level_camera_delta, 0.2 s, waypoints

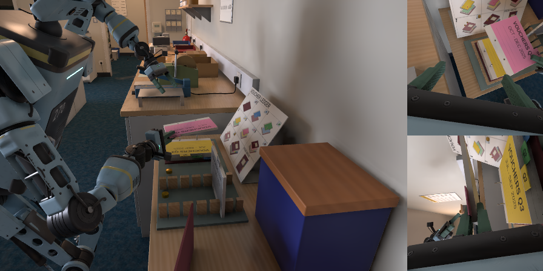R -125 454 1010, 52 -3 85, 12 99 -3, 10. L -162 326 1274, 60 76 -25, -38 0 -92, 110. Base. Camera 591, 0 41 91, 100 -1 0

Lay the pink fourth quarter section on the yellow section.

R491527523505510511490 L500500500
